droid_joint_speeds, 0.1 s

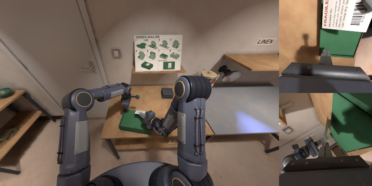R joints -17 42 -22 138 146 66 -70, 463 -77 170, 77 54 -33, -48 15 -87, 0. L joints -13 59 15 69 -35 66 -68, 563 21 131, 0 0 -100, -96 30 0, 0. Torso joints 487. Base. Camera 55 -11 767, 73 -10 -68, -13 -99 0

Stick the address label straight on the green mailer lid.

[0.00, 0.01, 0.00, -0.03, 0.00, -0.02, 0.02, 1.00, 0.01, 0.03, 0.00, -0.04, 0.00, 0.02, -0.02, 1.00, 0.000, -0.065, 0.061, 0.00]
